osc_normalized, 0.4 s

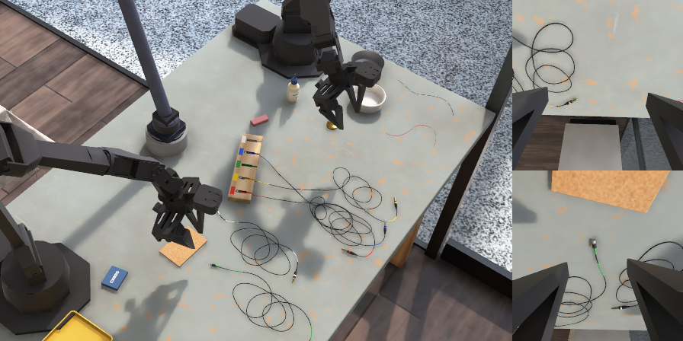R 267 -217 81, 41 14 -90, -27 96 2, 39. L 354 232 132, 47 1 -88, 1 100 2, 66. Camera 821 -881 1338, -34 54 -77, 81 59 5

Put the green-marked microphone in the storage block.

[0.141, 0.027, -0.152, 0.012, -0.025, 0.025, 0.39, 0.000, 0.000, 0.000, 0.000, 0.000, 0.000, -1.00]
